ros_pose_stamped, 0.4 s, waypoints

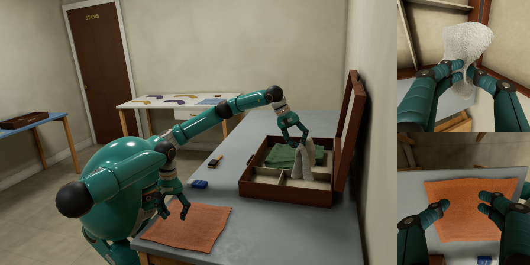R 385 -189 930, 0 -1 -100, -100 -9 0, 46, tips 0 -32 145, 12 31 146, -12 31 147. L 721 288 1037, 43 3 -90, 90 4 43, 2, tips 0 12 144, 12 -8 145, -12 -7 145. Base. Camera 916 -888 1506, -47 82 -31, 88 46 -10
right_pose: {position: {x: 0.3846, y: -0.1887, z: 0.9302}, orientation: {x: 0.737, y: -0.675, z: 0.003, w: 0.004}}
right_gripper: {position: 0.0463}
right_thumb: {thumb_x: 0.0000, thumb_y: -0.0322, thumb_z: 0.1451}
right_index: {index_x: 0.0115, index_y: 0.0314, index_z: 0.1463}
right_middle: {middle_x: -0.0115, middle_y: 0.0311, middle_z: 0.1465}
left_pose: {position: {x: 0.7209, y: 0.2876, z: 1.0372}, orientation: {x: 0.673, y: 0.706, z: 0.164, w: 0.146}}
left_gripper: {position: 0.0021}
left_thumb: {thumb_x: 0.0000, thumb_y: 0.0117, thumb_z: 0.1437}
left_index: {index_x: 0.0115, index_y: -0.0077, index_z: 0.1455}
left_middle: {middle_x: -0.0115, middle_y: -0.0073, middle_z: 0.1454}
base: {forward: 0.0000, left: 0.0000, turn_left: 0.000}

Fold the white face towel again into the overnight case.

right_pose: {position: {x: 0.3849, y: -0.1886, z: 0.9303}, orientation: {x: 0.737, y: -0.675, z: 0.003, w: 0.004}}
right_gripper: {position: 0.0470}
right_thumb: {thumb_x: 0.0000, thumb_y: -0.0328, thumb_z: 0.1451}
right_index: {index_x: 0.0115, index_y: 0.0314, index_z: 0.1462}
right_middle: {middle_x: -0.0115, middle_y: 0.0312, middle_z: 0.1465}
left_pose: {position: {x: 0.7231, y: 0.2924, z: 1.0371}, orientation: {x: 0.667, y: 0.711, z: 0.166, w: 0.148}}
left_gripper: {position: 0.0000}
left_thumb: {thumb_x: 0.0000, thumb_y: -0.0173, thumb_z: 0.1255}
left_index: {index_x: 0.0115, index_y: 0.0157, index_z: 0.1326}
left_middle: {middle_x: -0.0115, middle_y: 0.0153, middle_z: 0.1329}
